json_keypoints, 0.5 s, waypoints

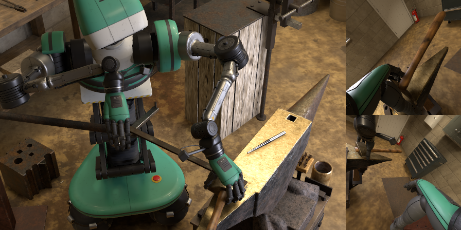R 502 2 955, 0 0 -100, 100 0 0, 96, tips 15 -12 123, 21 106 124, 4 106 125, -13 107 122, -28 104 102. L 707 276 832, -1 0 -100, -85 -53 1, 70, tips 27 14 122, 25 -70 125, 4 -73 125, -17 -86 125, -40 -76 112. Camera 1720 -29 2058, -75 12 -65, 17 99 -2
{"right": {"points": [501.6, 2.1, 1075.4, 443.8, 2.2, 955.3, 559.8, 2.2, 955.5], "thumb": [14.9, -12.0, 123.1], "index": [21.1, 105.6, 124.2], "middle": [3.9, 106.3, 125.3], "ring": [-12.6, 106.7, 121.6], "little": [-28.2, 104.4, 102.2]}, "left": {"points": [708.6, 276.2, 952.1, 668.9, 252.6, 832.5, 745.4, 300.1, 831.7], "thumb": [27.4, 13.7, 122.0], "index": [24.9, -69.7, 124.9], "middle": [3.8, -72.9, 125.4], "ring": [-17.0, -86.0, 125.0], "little": [-40.0, -76.0, 112.1]}}

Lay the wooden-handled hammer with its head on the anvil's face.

{"right": {"points": [501.7, 1.9, 1075.0, 443.7, 2.0, 955.0, 559.7, 1.9, 954.9]}, "left": {"points": [700.1, 289.0, 977.9, 666.9, 269.4, 858.1, 730.9, 309.2, 857.6], "thumb": [15.2, -14.7, 126.1], "index": [23.6, -56.3, 121.4], "middle": [3.9, -71.8, 124.8], "ring": [-14.8, -73.2, 124.0], "little": [-35.8, -67.9, 112.9]}}
